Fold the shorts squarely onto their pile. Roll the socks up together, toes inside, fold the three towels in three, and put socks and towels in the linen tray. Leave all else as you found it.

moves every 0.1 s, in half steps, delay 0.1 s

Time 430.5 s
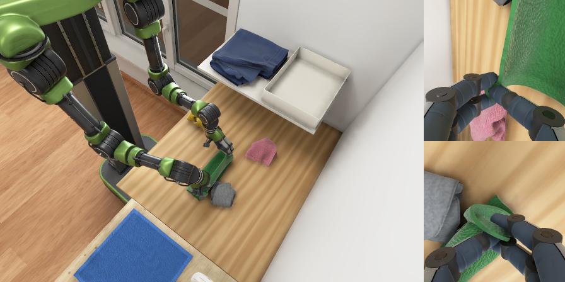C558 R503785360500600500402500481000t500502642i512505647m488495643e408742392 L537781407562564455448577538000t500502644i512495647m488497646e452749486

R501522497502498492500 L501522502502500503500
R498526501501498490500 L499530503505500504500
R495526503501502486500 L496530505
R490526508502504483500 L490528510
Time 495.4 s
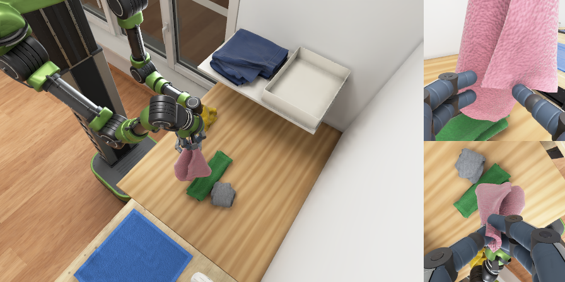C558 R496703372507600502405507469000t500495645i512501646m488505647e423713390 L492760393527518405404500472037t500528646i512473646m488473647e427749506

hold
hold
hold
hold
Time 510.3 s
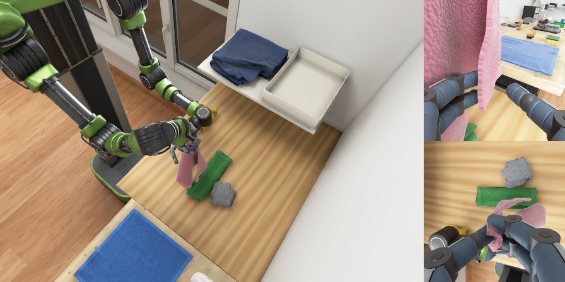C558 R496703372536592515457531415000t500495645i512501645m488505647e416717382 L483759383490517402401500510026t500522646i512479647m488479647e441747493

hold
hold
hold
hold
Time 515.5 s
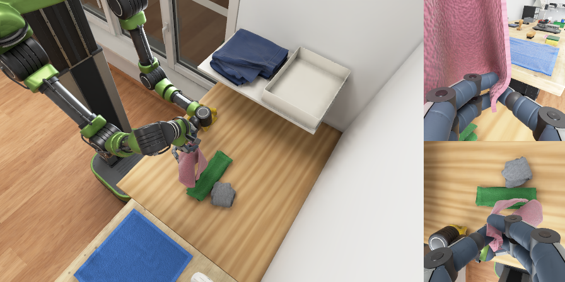C558 R496703372536592515457531415000t500495645i512501645m488505647e416717382 L483759383490517402401500510000t500506645i512496647m488498647e441747493

hold
hold
hold
hold
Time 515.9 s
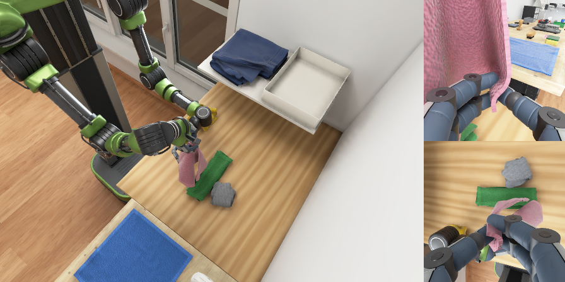C558 R496703372536592515457531415000t500495645i512501645m488505647e416717382 L483759383490517402401500510000t500506645i512496647m488498647e441747493

hold
hold
hold
hold
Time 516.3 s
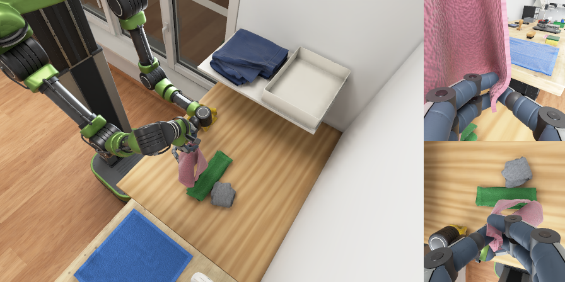C558 R496703372536592515457531415000t500495645i512501645m488505647e416717382 L483759383490517402401500510000t500506645i512496647m488498647e441747493

hold
hold
hold
hold
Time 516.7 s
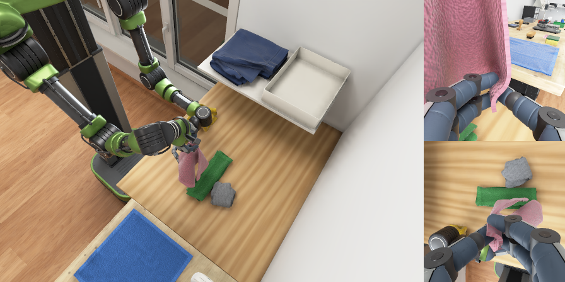C558 R496703372536592515457531415000t500495645i512501645m488505647e416717382 L483759383490517402401500510000t500506645i512496647m488498647e441747493

hold
hold
hold
hold
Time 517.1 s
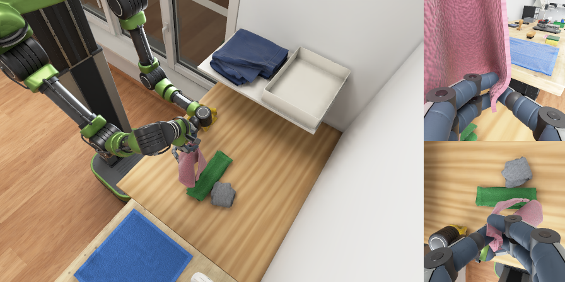C558 R496703372536592515457531415000t500495645i512501645m488505647e416717382 L483759383490517402401500510000t500506645i512496647m488498647e441747493

hold
hold
hold
hold
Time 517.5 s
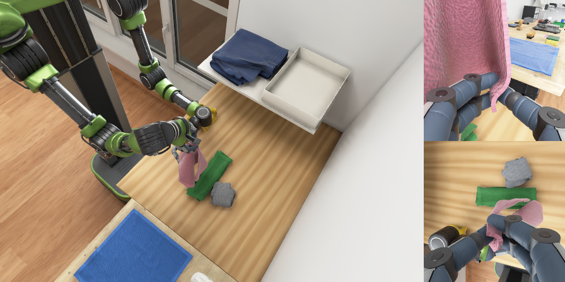C558 R496703372536592515457531415000t500495645i512501645m488505647e416717382 L483759383490517402401500510000t500506645i512496647m488498647e441747493

hold
hold
hold
R495498503498502501500 L502496512502496495500
R491498505499506503500 L506494524504494486500
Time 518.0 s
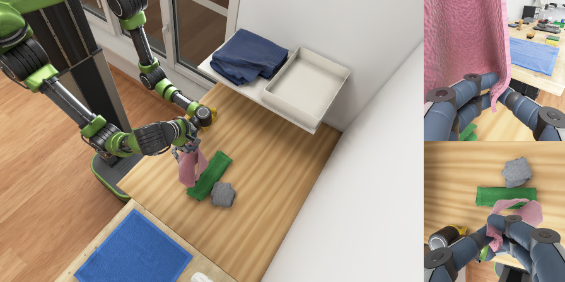C558 R496703371536592515457531415000t500495645i512501645m488505647e416717382 L483759383490517402401500510000t500506645i512496647m488498647e441747494

R488500507500512504500 L512490539507490480500
R484500509499516507500 L517486548510490474500m500524485
R482500508500518509500 L520484553512488468500
R480500509500518509500 L521482555512486468500
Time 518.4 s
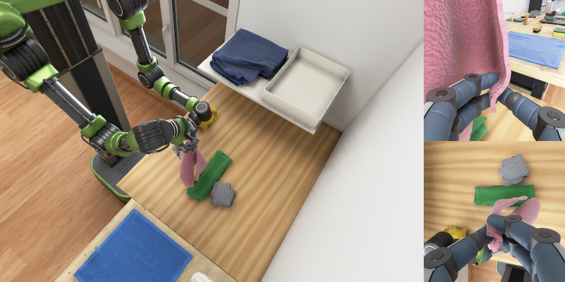C558 R494703372535593512450529418000t500495645i512501645m488505647e415719384 L485758389497523403401512505000t500506645i512496647m488498647e436748498

R480502509500518509500 L521482555512486468500
R480504509500518509500 L521480555512486468500t500471481
R480504509500520509500 L520478553513486465500
R482504508500520509500 L521476550513486465500
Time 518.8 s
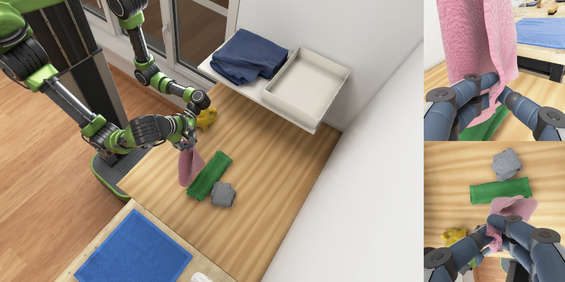C558 R491704373531595509440527424000t500495645i512501646m488505647e414720385 L489755398510529405405530499000t500506645i512496647m488498647e431749503

R482502508500520509500 L520474548513486465500
R481504511500520509500 L519472547512486468500
R481504511500520509500 L521470546512486468500
R480506509500520509500 L520470544512486468500
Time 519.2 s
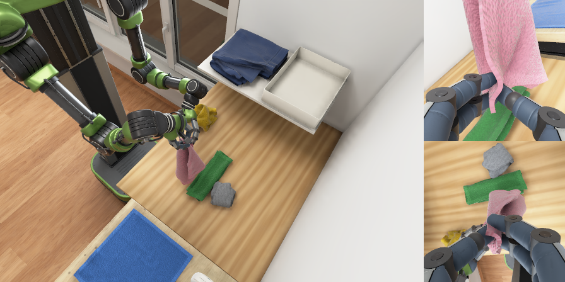C558 R488705375527596506431523432000t500495645i512501646m488505647e413722387 L493751407523533408412548495000t500506644i512496647m488498647e427749506

R480506509500518509500 L519470542514486467500
R480508509500518509500 L518468540513486465500
R480510509500520509500 L517470539513486465500
R482512508500520509500 L517472539511486466500
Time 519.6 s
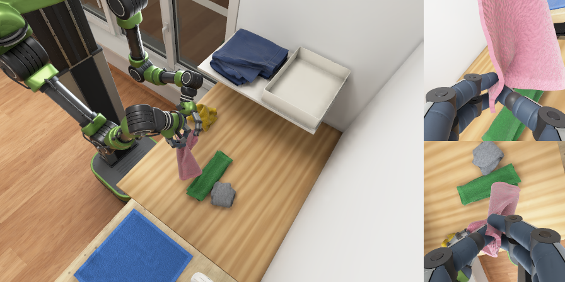C558 R485706376522597504423520440000t500495645i512501646m488504647e413724389 L497746414537534413424564493000t500506644i512496646m488498647e423749508

R482516508500520509500 L518474536512486468500
R482518508500518509500 L518474536512486468500
R480524509500518509500 L517474534514486467500
R480526509500520509500 L516476532514486467500
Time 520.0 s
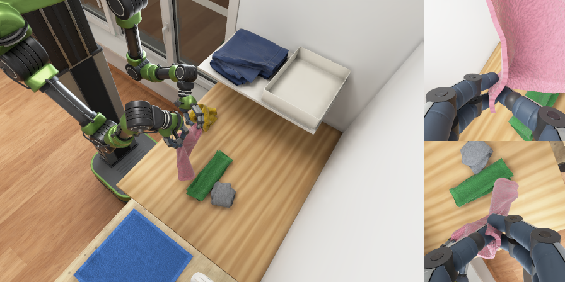C558 R482709377517598502415516449000t500495645i512501646m488504647e411726392 L501742420550532419438578492000t500505644i512496646m488498647e420749511

R480528509501520511500 L516476528513484465500
R482530508501520511500 L514476524511486466500
R482530508500518509500 L511478519511486466500
R483530507500518509500m500476486 L509480516509484467500
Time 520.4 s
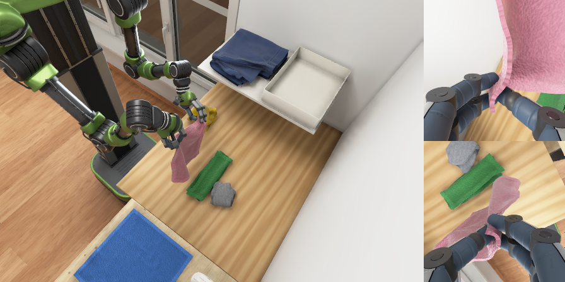C558 R479714378511599501409511459000t500495645i512502646m488504647e408729395 L504738425562527426454589494000t500505644i512496646m488498647e417748514

R482532508500518509500 L508480514509484467500
R483534507500518509500 L507480512508484466500
R483534507499516507500 L506482510508484466500
R483536507499516507500 L505482509508484466500
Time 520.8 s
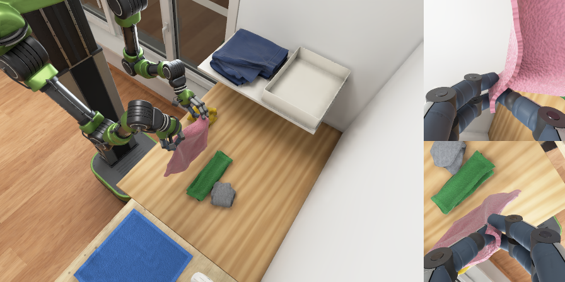C558 R476720379507600500405506469000t500495645i512502646m488504647e405732398 L506735427572518433472596496000t500505644i512496646m488498647e414748518

R482536508499516507500 L503482510509484467500
R483538507500516509500 L504482507509486467500
R485532506499514507500 L502484503507488471500
R489526504499512507500 L499488503505490476500
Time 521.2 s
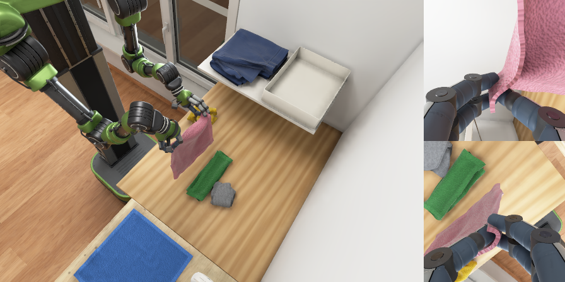C558 R474726380502600500403502477000t500495645i512502646m488504647e402735400 L507732429580507441491600500000t500505644i512497646m488498647e414747522

R490516503
hold
L498498501501498497500
hold
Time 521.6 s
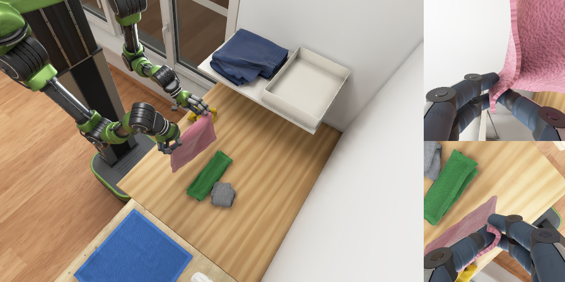C558 R473729381499600499402499481000t500495645i512502646m488504647e401736401 L507731429583502444499600502000t500505644i512497646m488498647e414747523

hold
hold
hold
hold
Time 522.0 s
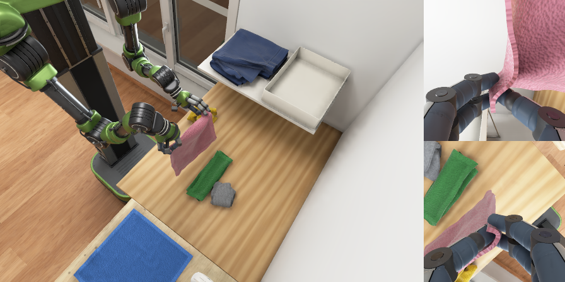C558 R473729381499600499402499481000t500495645i512502646m488504647e401736401 L507731429583502444499600502000t500505644i512497646m488498647e414747523

hold
hold
hold
hold
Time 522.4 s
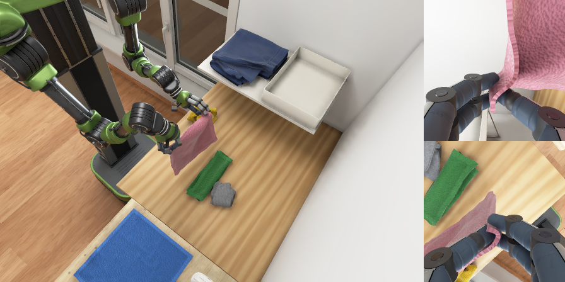C558 R473729381499600499402499481000t500495645i512502646m488504647e401736401 L507731429583502444499600502000t500505644i512497646m488498647e414747523

hold
hold
hold
hold
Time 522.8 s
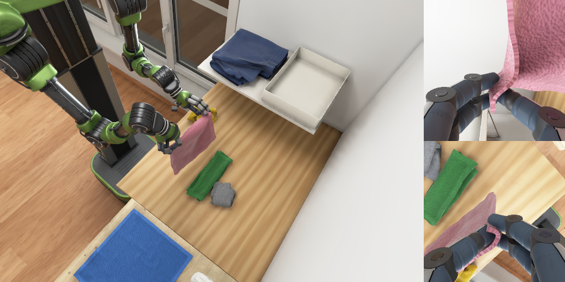C558 R473729381499600499402499481000t500495645i512502646m488504647e401736401 L507731429583502444499600502000t500505644i512497646m488498647e414747523

hold
hold
hold
hold
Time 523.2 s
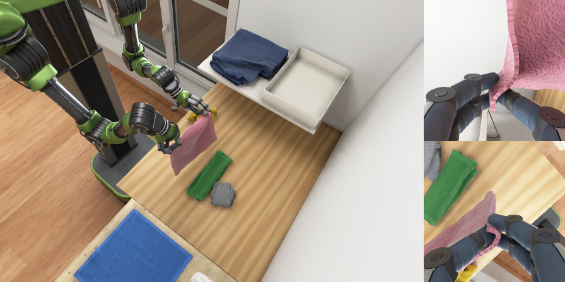C558 R473729381499600499402499481000t500495645i512502646m488504647e401736401 L507731429583502444499600502000t500505644i512497646m488498647e414747523

hold
hold
hold
hold
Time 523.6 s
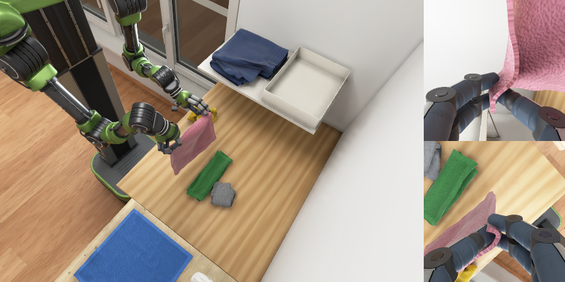C558 R473729381499600499402499481000t500495645i512502646m488504647e401736401 L507731429583502444499600502000t500505644i512497646m488498647e414747523

R503502496 L497504502501500502500
R508506493 L495514503503502505500
R514512488 L496526505508502510500
R516516484 L494534506510502513500
R518520483 L494538506511504516500
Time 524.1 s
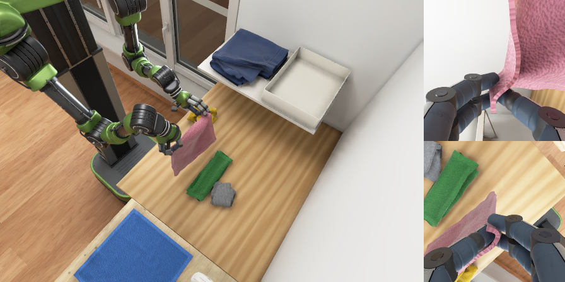C558 R474731379499600499402499481000t500495645i512502646m488504647e401735401 L507734429582506443496600504000t500505644i512497646m488498647e414747523

R516522484 L494542506512504518500
R511526487 L494542506512504518500
R505530493 L496544505512502518500
R501536497 L497542504512500518500
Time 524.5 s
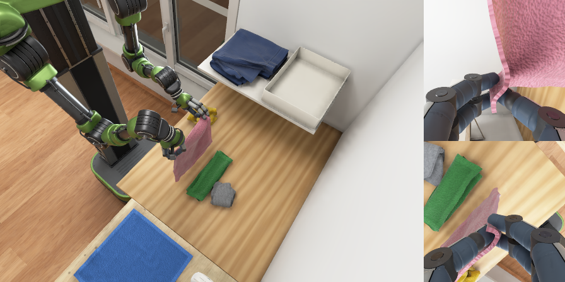C558 R477735377499600499402499481000t500495645i512502646m488504647e401736401 L506741430580518443485598511000t500505644i512497646m488498647e414747521

R498540501 L497542504511500516500
R493542504 L494540506510500513500
R488540507 L489540509508500510500
R480536513 L483534514507500508500
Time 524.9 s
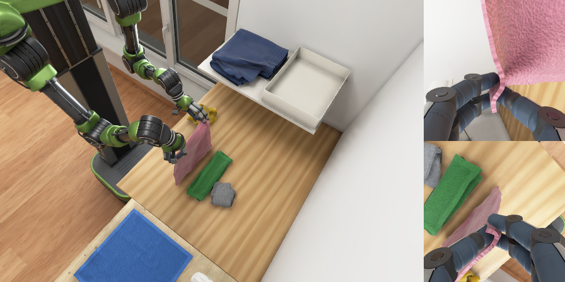C558 R477741377499600499402499481000t500495645i512502646m488504647e397738403 L506749430578529444477596517000t500505644i512497646m488498647e414747520

R474530519 L477530517
R470526524 L473526522502500503500
R468524525 L471524523502500503500
R465526524 L471522523502500503500
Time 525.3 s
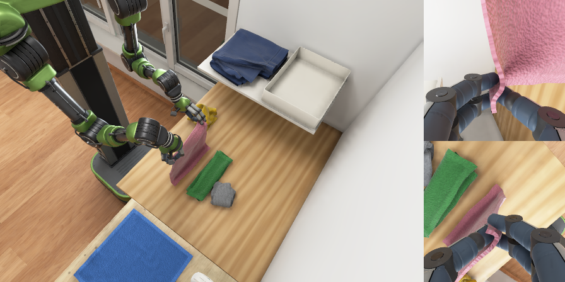C558 R473747380500600499402499481000t500495645i512502646m488504647e391741406 L502754433577533445474595519000t500505644i512497646m488498647e411746525

R467526523 L472524520502500503500
R469528522 L472526520504500503500
R469528522 L472526520504500503500
R469528522 L473526522505500504500
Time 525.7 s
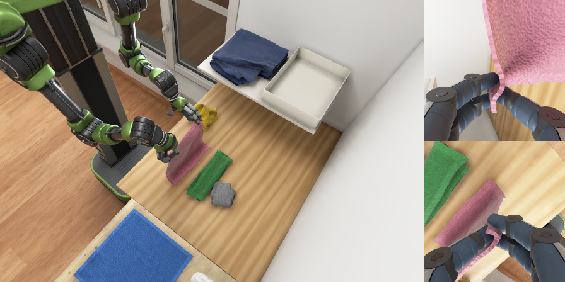C558 R468752383500600499402499481000t500495645i512502646m488504647e384744409 L498758437576535445472594521000t500505644i512497646m488498647e408744530

R469526522 L473524522
R467528523 L473524522503500505500
R467528523 L472524520
R470526524 L472526520503500505500
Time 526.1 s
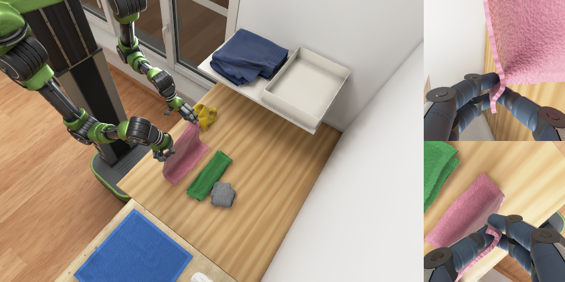C558 R463756387500600499402499481000t500495645i512502646m488504647e377747412 L493763440575538446470593522000t500505644i512497646m488498647e405742534

R470526524 L474526519506500506500
R470526524 L475524521506500506500
R469526522 L473524522506500506500
R467528523 L473522522506500506500
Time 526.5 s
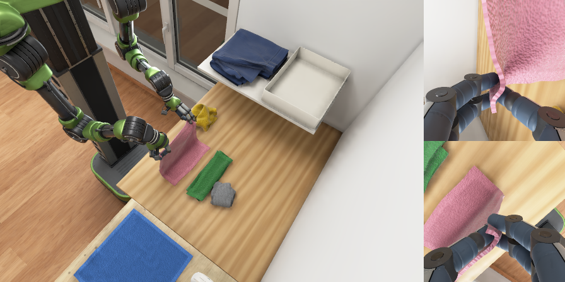C558 R458761391500600499402499481000t500495645i512502646m488504647e370748415 L489767443574542447467591525000t500505644i512496646m488498647e403741538

R467526523 L473522522504500507500
R472522520 L477518517504500507500
R477516515 L482514512
R487510510 L489508509
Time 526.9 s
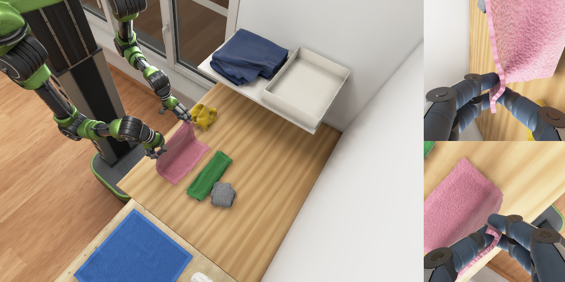C558 R453765394500600499402499481000t500495645i512502646m488504647e364749418 L485771446572546448463589527000t500505644i512496646m488498647e402739541

L493504504
R497500502
L498500501
hold
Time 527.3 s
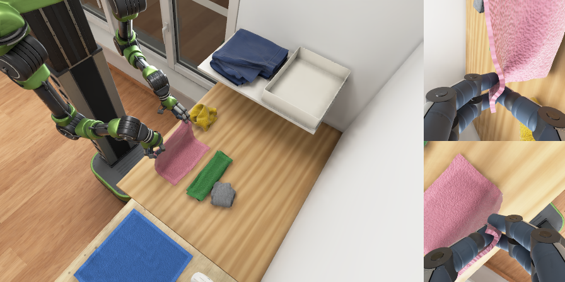C558 R452766395499600499402499481000t500495645i512502646m488504647e363749419 L484772447572546448463589527000t500505644i512496646m488498647e402739542

hold
R503496496 L503496498
R509494491 L508492493
R518492483 L517488486
R526490476 L523486480
R530492472 L530488476
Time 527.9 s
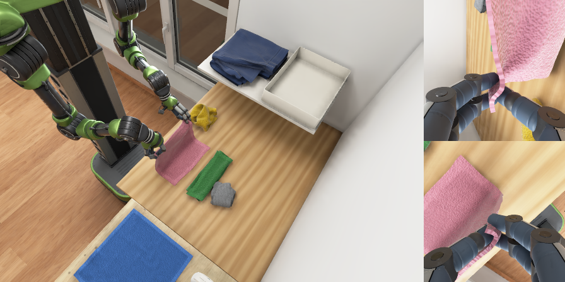C558 R454765393499600499402499481000t500495645i512502646m488504647e366749417 L486771446572546448463589527000t500505644i512496646m488498647e403740539

R530494472 L531492474503500501500
R530500472 L531498474504500503500
R529504475 L531502474505500504500
R528510475 L532508475504500507500
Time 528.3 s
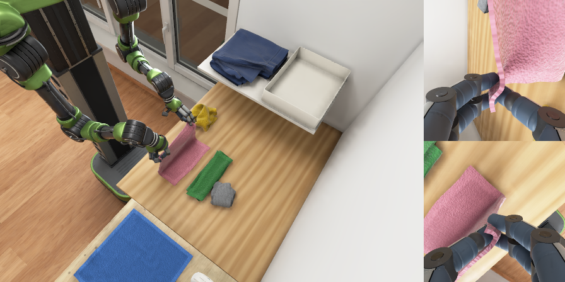C558 R460765388499600499402499481000t500495645i512502646m488504647e372748414 L491770441571547448462588528000t500505644i512496646m488498647e407744531

R528514475 L532512475504500507500
R526518476 L530516476506500506500
R526520476 L529518475507498508500t500473482
R524520477 L528518475507500508500
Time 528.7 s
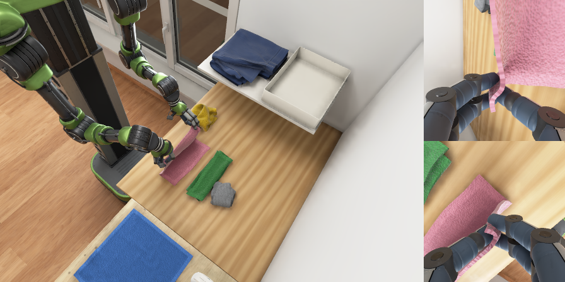C558 R465768384499600499402499481000t500495645i512502646m488504647e376747412 L498773436569552450458585531000t500505644i512496646m488498647e412747523

R523522480 L529520477507500508500
R523524480 L527522478507500508500
R523526480 L528524480507500508500
R522530481 L526524481507500508500
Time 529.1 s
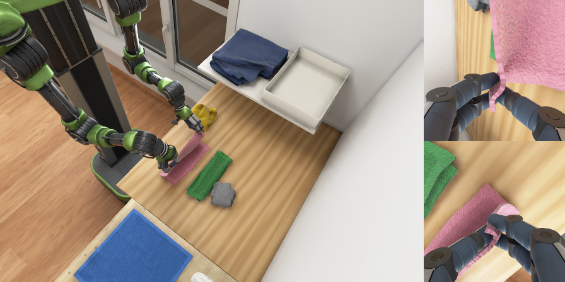C558 R469772381499600499402499481000t500495645i512502646m488504647e379746411 L502776433567557452454582534000t500505644i512496646m488498647e417748516

R520530482 L525526479508500510500
R518532483 L525526479508500510500
R516532484 L523528480506500510500
R514528488 L519524485505500509500
